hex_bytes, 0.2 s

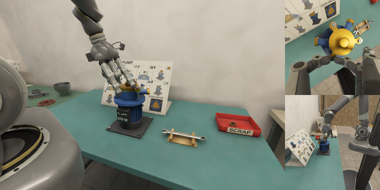R -119 169 566, 26 97 1, 56 -14 -82, 9, tips 0 -18 158, 30 102 174, 0 14 160, -30 95 177. Camera 371, -1 36 93, 100 2 0

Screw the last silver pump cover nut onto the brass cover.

7FF7FB80880B80557CEAC8008008008008157EB8008107FE80082D7F0
